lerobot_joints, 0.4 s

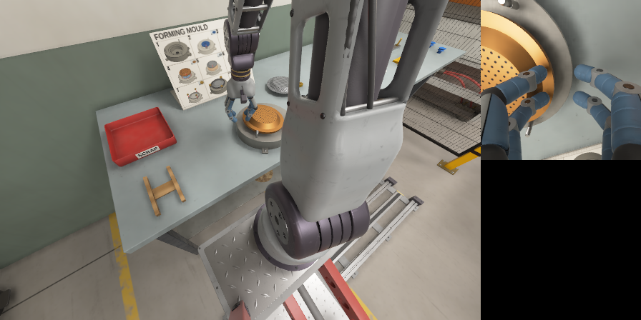R joints 16 16 125 0 38 -82, 699 -120 85, 0 0 -100, 42 91 0, 30, tips 19 -23 146, 18 23 146, -18 23 147, -18 -23 146. Torso joints 380. Base. Camera 284 151 490, 48 -31 -82, -54 -84 0
{"j1.pos": 16.5, "j2.pos": 16.4, "j3.pos": 125.2, "j4.pos": 0.0, "j5.pos": 38.3, "j6.pos": -81.6, "grip.pos": 24, "thumb_x.pos": 18.6, "thumb_y.pos": -22.8, "thumb_z.pos": 146.2, "index_x.pos": 18.4, "index_y.pos": 23.4, "index_z.pos": 146.3, "middle_x.pos": -18.4, "middle_y.pos": 22.9, "middle_z.pos": 146.6, "ring_x.pos": -18.4, "ring_y.pos": -22.8, "ring_z.pos": 146.3, "t1.pos": 380.0, "forward.pos": 0.0, "left.pos": 0.0, "turn_left.pos": 0.0}

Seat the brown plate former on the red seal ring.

{"j1.pos": 16.6, "j2.pos": 17.8, "j3.pos": 125.7, "j4.pos": 0.2, "j5.pos": 36.3, "j6.pos": -81.8, "grip.pos": 24, "thumb_x.pos": 18.6, "thumb_y.pos": -22.9, "thumb_z.pos": 146.3, "index_x.pos": 18.4, "index_y.pos": 23.7, "index_z.pos": 146.4, "middle_x.pos": -18.4, "middle_y.pos": 23.1, "middle_z.pos": 146.6, "ring_x.pos": -18.4, "ring_y.pos": -23.0, "ring_z.pos": 146.4, "t1.pos": 379.9, "forward.pos": 0.0, "left.pos": -0.1, "turn_left.pos": 0.0}
